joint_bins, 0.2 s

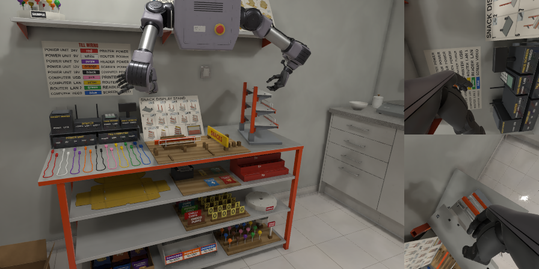R joints 8 62 79 97 -92 70, 415 -500 368, -5 95 -32, 25 -30 -92, 25, tips 15 27 124, 22 67 125, 5 67 125, -11 40 66, -27 38 59. L joints -48 11 128 -70 -54 31, 235 435 354, 5 86 -51, -98 -6 -21, 96, tips 15 12 123, 26 -105 124, 5 -106 125, -16 -106 122, -40 -102 103. Torso joints 717. Base. Camera -1297 187 555, 95 -14 -29, -13 -99 2

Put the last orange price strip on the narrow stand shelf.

129 130 145 123 133 122 53 128 127 128 128 129 128 128 127 128 128 128 129 128 128 129 128 128 128 128 128 128 255 128 128 128 128 128 128 128 128 128 128 128 128 128 128 128 128 128 128 128
